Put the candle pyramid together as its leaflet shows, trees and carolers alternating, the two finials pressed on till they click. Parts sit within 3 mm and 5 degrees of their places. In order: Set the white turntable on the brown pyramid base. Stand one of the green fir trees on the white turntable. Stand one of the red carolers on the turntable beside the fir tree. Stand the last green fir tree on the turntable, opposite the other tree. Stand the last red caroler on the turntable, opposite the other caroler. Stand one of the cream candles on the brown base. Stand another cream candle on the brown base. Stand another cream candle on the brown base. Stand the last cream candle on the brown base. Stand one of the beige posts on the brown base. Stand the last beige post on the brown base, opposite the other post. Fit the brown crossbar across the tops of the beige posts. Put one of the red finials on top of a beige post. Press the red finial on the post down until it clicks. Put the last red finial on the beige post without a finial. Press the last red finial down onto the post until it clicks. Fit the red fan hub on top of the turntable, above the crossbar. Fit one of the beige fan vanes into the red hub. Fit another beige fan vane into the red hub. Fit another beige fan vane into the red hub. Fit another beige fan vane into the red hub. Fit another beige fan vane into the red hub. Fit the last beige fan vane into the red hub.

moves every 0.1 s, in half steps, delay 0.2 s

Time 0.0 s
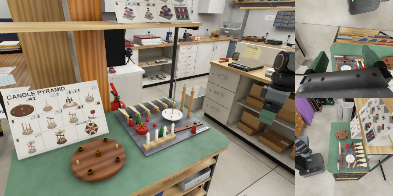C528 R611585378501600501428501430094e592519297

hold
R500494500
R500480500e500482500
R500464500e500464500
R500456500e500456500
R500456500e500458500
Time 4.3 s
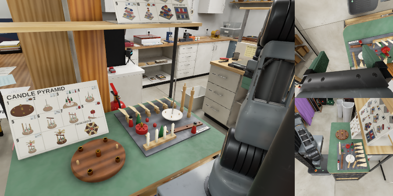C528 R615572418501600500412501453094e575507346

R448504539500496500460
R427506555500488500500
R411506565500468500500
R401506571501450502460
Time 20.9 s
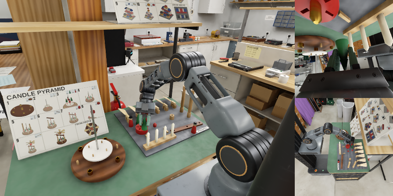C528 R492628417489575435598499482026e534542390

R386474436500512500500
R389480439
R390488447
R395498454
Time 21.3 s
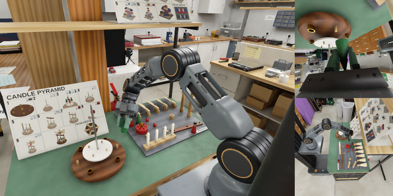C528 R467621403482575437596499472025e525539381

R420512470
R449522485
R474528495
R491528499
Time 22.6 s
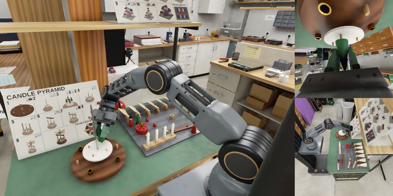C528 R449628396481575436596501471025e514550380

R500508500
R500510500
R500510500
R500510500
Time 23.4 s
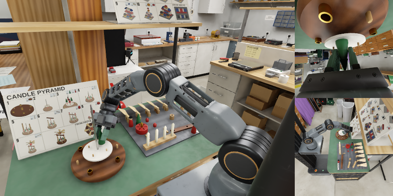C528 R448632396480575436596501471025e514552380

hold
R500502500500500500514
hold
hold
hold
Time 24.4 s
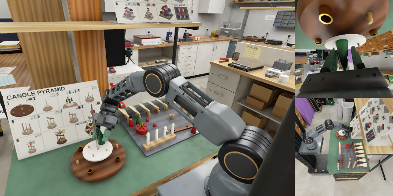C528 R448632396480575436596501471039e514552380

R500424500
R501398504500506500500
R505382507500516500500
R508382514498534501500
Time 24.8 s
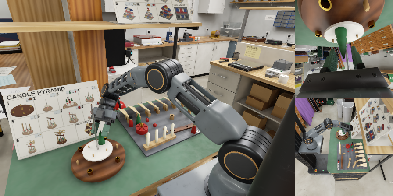C528 R448619396480575437596501471039e517544377

R508392527498554501500
R511410545499568498500
R515426563500574500500
R510446577500576500500
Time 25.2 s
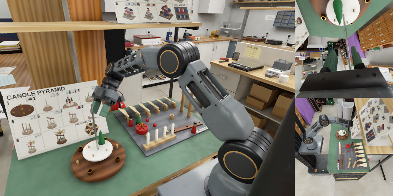C528 R450595401461574446581501442039e529528372

R498466591500576500500
R482486601500576500500
R468500602500576500500
R462514598500578500500
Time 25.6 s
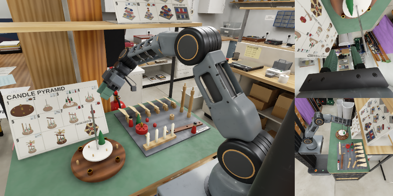C528 R451584419437574476536501407039e535523370

R461526594501578502500
R471538588503576501500
R490554583502574499500
R509560565502570499500
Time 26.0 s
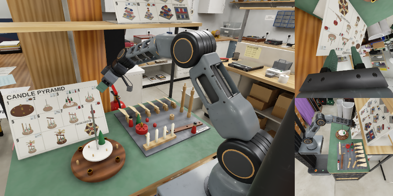C528 R444588440434574515478500402039e530528373

R526558546502562499500
R535548525501552502500
R538542516500544500500
R536536510502538499500
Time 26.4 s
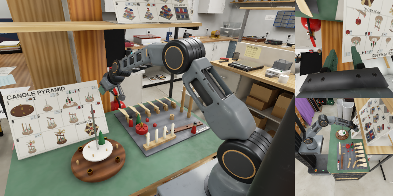C528 R447599453449574545434500425039e527531375

R537534507500536500500
R541534506500540500500
R547536506499546498500
R557544504500552500500
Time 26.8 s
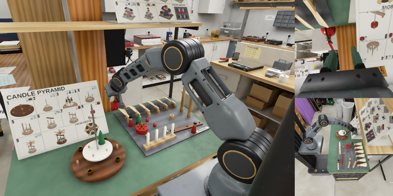C528 R455607455464573557415499447039e526531374

R573556500500560500500
R578564498500556500500
R570566497500538500500
R552560497500522500500
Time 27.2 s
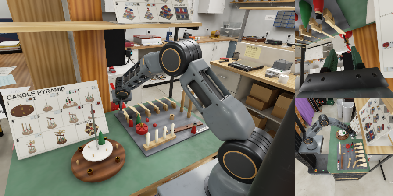C528 R469618455489574567401499485039e524533375

R527546498
R507526497
R501512497
hold
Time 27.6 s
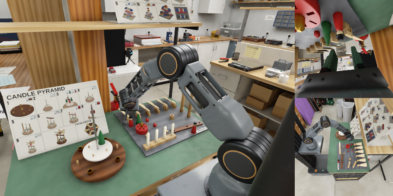C528 R478630455498574568400499499039e523537377

hold
R500510500
R500524500
R500544500
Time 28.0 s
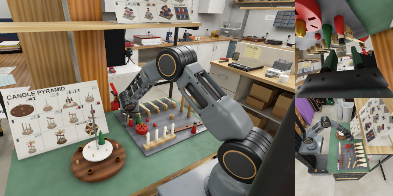C528 R478631455498574568400499498039e523537378

R500556500
R500546500
R500530500
R499514498
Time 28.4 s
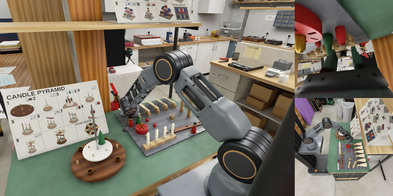C528 R478641455498574567400499499039e520543380

R499506498
hold
hold
R501500502500498500477
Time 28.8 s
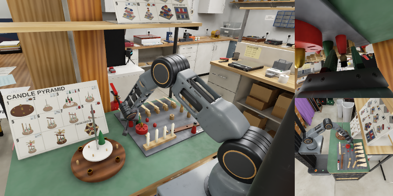C528 R478644455498574568400499499039e520545381

hold
hold
hold
hold
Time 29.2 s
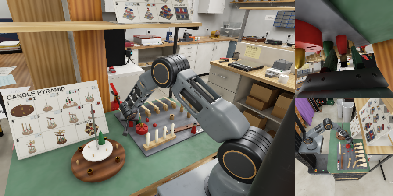C528 R478644455498574568400499498036e520545381

hold
R500496500
R500484500500500500494
R497466497
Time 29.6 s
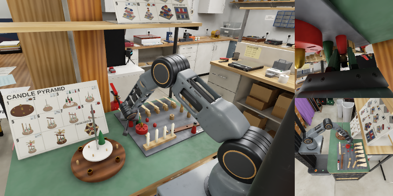C528 R478644455498574567400499498022e520544381

R481438494
R459412492
R435404482
R419408471
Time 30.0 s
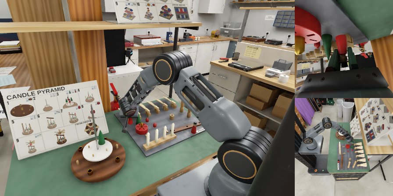C528 R475633454498574568400499498022e521538377

R406418461
R404432449500502500500
R401446437
R402460426500504500500
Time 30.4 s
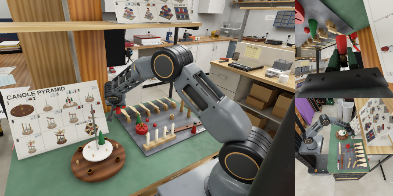C528 R457614447498574567400499498022e516536369

R406476416500514500500
R413488405500524500500
R425498396500530500500
R440506392501532502500
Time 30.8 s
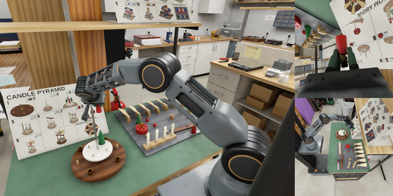C528 R435606429503574567400499506022e505545361

R471516400500530500500
R502522409500526500500
R538530424500526500500
R564536442500524500500
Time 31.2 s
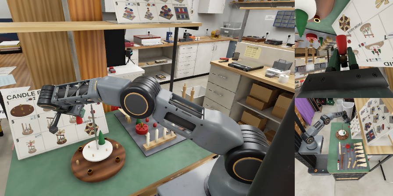C528 R425608406518574565404499529022e496555352

R564550461498518501500
R548558480498512501500
R526552495
R509536501499502498500
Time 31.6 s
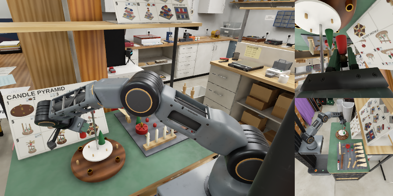C528 R438619394528574561410498544022e499548348

R503518501
hold
hold
hold
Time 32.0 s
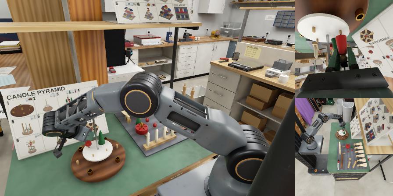C528 R439624394529574560411499545022e498550349

hold
R500502500
R500506500501500502500
R500510500
R500512500
R501512502
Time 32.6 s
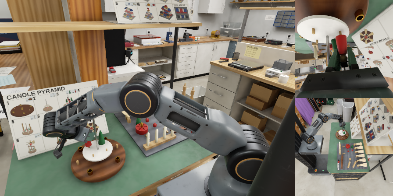C528 R439626394528574560411498545022e498550349

R501512502
R500512500
R500510500
R500508500
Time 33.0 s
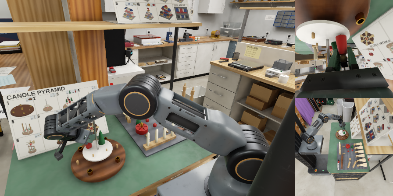C528 R439628395529574560411498545022e497552349

hold
hold
R500500500500500500513
hold
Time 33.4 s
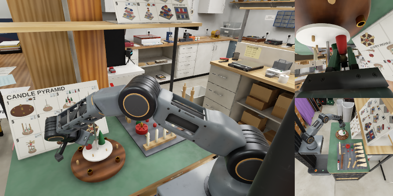C528 R439629395528574561411498545022e497552349

hold
hold
hold
R500488500
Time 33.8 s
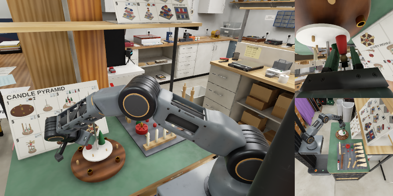C528 R439629395528574561411498545035e497552349

R500472500
R500448500
R500426500
R496418506
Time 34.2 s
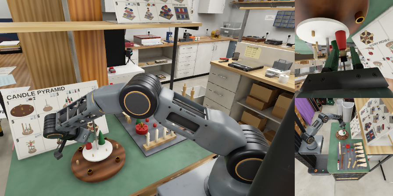C528 R439623395528574561410498545035e499549348

R490428512
R482458530
R477486547
R488504571
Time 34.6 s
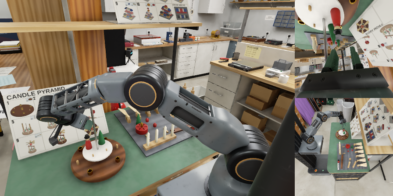C528 R436609398528574560411498545035e501546349

R508510589
R537506597
R559502600
R576502593499498503500
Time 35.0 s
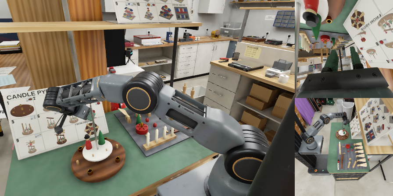C528 R438610416529574560411498545035e501551358

R584508586496494501500
R590514581491488504500
R592522574485482506500
R593528570481480507500
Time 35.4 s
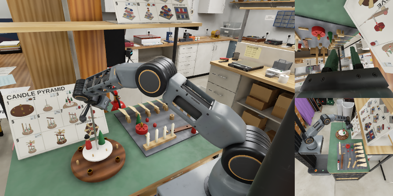C528 R456612436525577559409498540035e511541367

R591532566481480507500
R590536564484484504500
R592540562490488502500
R576542548494494502500
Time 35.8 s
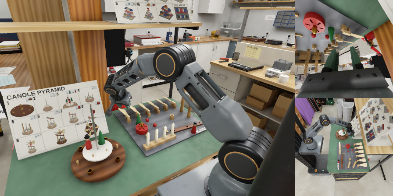C528 R479620452513585550403499526035e523535375

R556544535
R531538520
R512530508
R500516500
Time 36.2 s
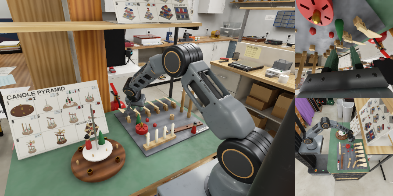C528 R489628459511586549403499524035e528536381

hold
R500500500
hold
R500502500500500500507
R500508500
R500518500
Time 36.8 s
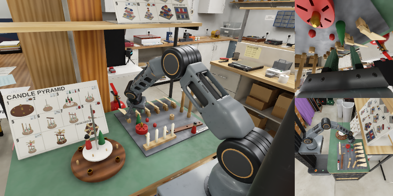C528 R490630459511586549403499524035e528538382

R500534500
R500550500
R500558500
R500556500
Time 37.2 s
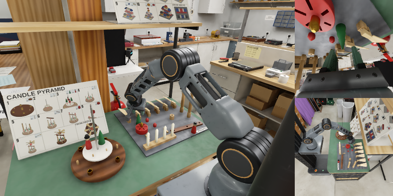C528 R489636459511586549403499524042e526542384

R500542500
R500526500
R500512500
hold
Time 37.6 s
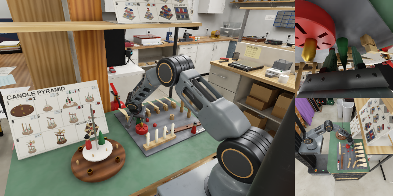C528 R489647459511586549403499524042e524547387

hold
R501500497500500500479
hold
R500500500
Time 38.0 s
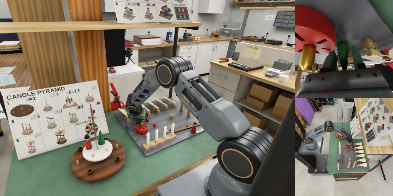C528 R490648459511586549403499524042e524547387

hold
hold
hold
hold
hold
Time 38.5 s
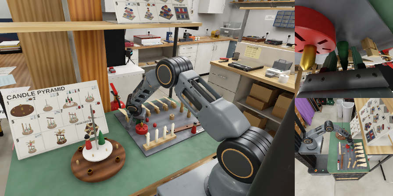C528 R489648459511586549403499524032e524548387

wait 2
R500498500500500500494
R500486500
R499470498
R500446487
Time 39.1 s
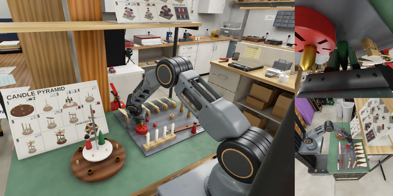C528 R489647459511586549403499524026e524547386

R497426469
R494428438
R489442408499500498500
R482460389
